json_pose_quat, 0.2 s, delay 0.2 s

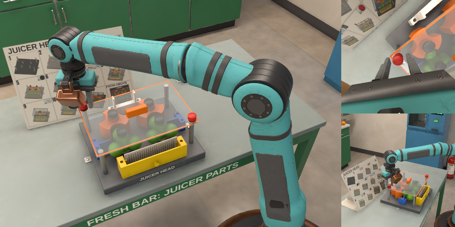R 619 450 159, 0 0 -100, -48 -88 0, 43. Base. Camera -253 559 884, 66 -32 -68, -45 -89 -1
{"arm": {"position": [0.619, 0.450, 0.159], "rotation": [0.002, -0.969, 0.247, -0.001], "gripper": 0.043}, "base": [0.000, 0.000, 0.000]}

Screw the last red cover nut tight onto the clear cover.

{"arm": {"rotation": [0.002, -0.997, 0.079, 0.000], "gripper": 0.020}}
